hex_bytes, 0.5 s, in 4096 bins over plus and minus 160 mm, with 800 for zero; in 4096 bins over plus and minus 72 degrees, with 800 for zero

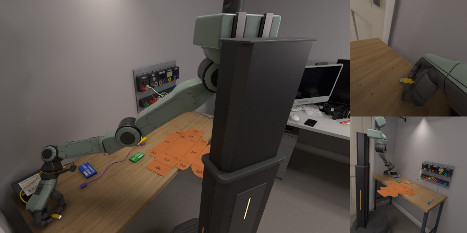R -496 692 449, 19 98 -7, -34 0 -94, 7, tips 23 37 128, 24 75 130, 8 52 90, -14 49 80. Base. Camera 689, 0 45 89, 100 0 0

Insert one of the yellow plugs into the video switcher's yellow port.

8048037FD800800800FFF8228FE77283B6FF7618007FF7D38007FF7CF800800800
